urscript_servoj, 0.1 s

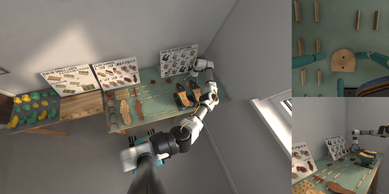R joints 55 62 -42 41 -112 86 4, 537 -668 836, 0 0 -100, -85 52 0, 68, tips 0 -41 200, 35 20 200, -35 20 200. Torso joints 378. Base. Camera 53 -30 1879, 39 -11 -91, -29 -96 -1
servoj([0.9513, 1.0765, -0.7305, 0.7149, -1.9569, 1.5059, 0.0727])
rq_move(155)
set_thumb([0.000, -0.041, 0.200])
set_index([0.035, 0.020, 0.200])
set_middle([-0.035, 0.020, 0.200])
set_torso([0.378])
set_base([0.000, 0.000, 0.0000])

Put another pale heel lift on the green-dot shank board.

servoj([0.9022, 1.0803, -0.7260, 0.7227, -1.9332, 1.4708, 0.0735])
rq_move(156)
set_index([0.034, 0.020, 0.199])
set_middle([-0.034, 0.020, 0.199])
